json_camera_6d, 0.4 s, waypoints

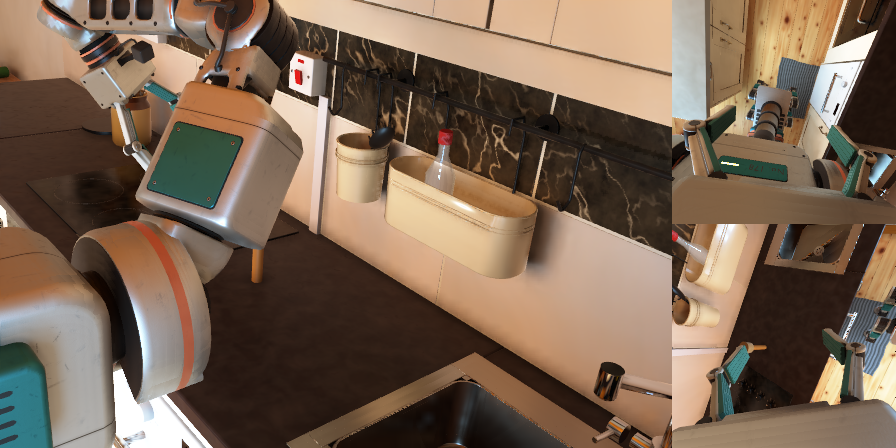R -269 -126 1181, 49 74 46, -29 64 -71, 122. L -570 -66 833, -9 90 42, 77 -20 60, 144. Camera 784, 9 -91 -41
{"right": {"position": [-0.269, -0.126, 1.181], "rotation": [0.823, -0.212, -0.528, -0.293, 0.637, -0.713], "gripper": 0.122}, "left": {"position": [-0.570, -0.066, 0.833], "rotation": [-0.632, -0.373, 0.679, 0.770, -0.204, 0.605], "gripper": 0.144}}

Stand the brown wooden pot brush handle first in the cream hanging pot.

{"right": {"position": [-0.241, -0.101, 1.280], "rotation": [0.715, -0.536, -0.448, 0.073, 0.695, -0.715], "gripper": 0.116}, "left": {"position": [-0.570, -0.066, 0.833], "rotation": [-0.632, -0.373, 0.679, 0.770, -0.205, 0.604], "gripper": 0.144}}
